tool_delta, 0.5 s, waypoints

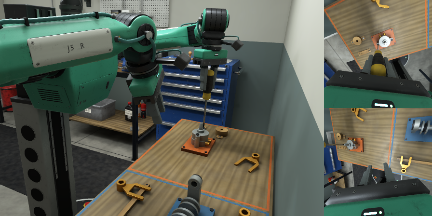R -1 203 561, 27 91 32, -17 38 -91, 32. L 160 186 806, -1 100 1, -82 -1 -57, 29. Base. Camera 398, 1 32 95, 100 -4 0

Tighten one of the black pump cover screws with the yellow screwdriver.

R499500500 L499500497498501367471 B500500500
